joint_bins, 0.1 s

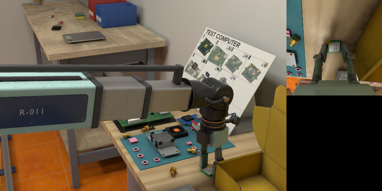R joints -6 80 100 100 0 -79 -10, 698 67 18, 1 -1 -100, 27 -96 1, 37. Torso joints 695. Base. Camera 205 -640 628, 34 84 -42, 93 -38 -1

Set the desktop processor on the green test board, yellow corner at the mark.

128 128 128 128 128 128 128 99 128 128 128 128
